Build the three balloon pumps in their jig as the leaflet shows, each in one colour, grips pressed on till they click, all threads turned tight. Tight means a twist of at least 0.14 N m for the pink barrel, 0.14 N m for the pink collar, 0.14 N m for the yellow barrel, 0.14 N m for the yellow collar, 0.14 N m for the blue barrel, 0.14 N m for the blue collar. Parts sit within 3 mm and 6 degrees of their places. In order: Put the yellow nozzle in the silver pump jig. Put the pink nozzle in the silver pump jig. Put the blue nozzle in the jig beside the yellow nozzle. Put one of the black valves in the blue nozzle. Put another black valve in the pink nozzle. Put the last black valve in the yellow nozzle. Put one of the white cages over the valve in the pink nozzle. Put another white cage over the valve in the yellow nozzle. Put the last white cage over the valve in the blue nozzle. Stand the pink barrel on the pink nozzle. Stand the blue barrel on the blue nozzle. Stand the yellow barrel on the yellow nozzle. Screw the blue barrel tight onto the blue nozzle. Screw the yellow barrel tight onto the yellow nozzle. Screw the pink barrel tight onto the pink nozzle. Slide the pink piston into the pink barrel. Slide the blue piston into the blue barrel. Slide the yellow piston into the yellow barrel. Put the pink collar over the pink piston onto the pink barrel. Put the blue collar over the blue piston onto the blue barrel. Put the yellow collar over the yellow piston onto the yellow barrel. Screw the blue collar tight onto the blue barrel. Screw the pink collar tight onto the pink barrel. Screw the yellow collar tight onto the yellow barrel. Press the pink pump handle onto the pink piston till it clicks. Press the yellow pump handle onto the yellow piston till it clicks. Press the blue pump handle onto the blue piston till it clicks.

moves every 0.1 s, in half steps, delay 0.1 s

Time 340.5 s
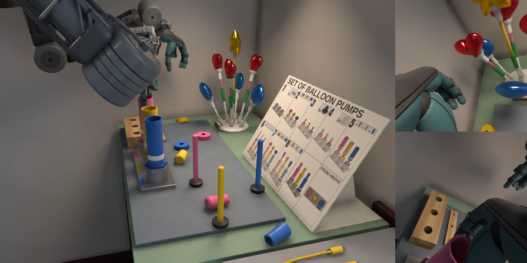C523 R458585506499600499508501600038t515519624i524571626m506572625r490542556e467534393 L477571575500600500437500422056t515489625i523418626m506417625r490460566e377552539

R501500503503612499500
R502500501501612498500
R500500500500612500500e403544566
R500500500500612500500
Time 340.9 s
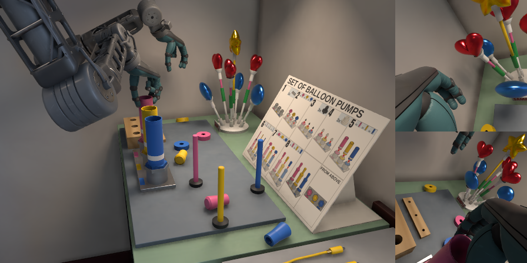C523 R458585506498600501581501559038t515519624i524571626m506572625r490542556e443549401 L477571575500600500437500422056t515489625i523418626m506417625r490460566e377552539

R500500500498606499500
R498500499498590499500e443506581
R497500501498568499500e483494563
R500500500498538499500
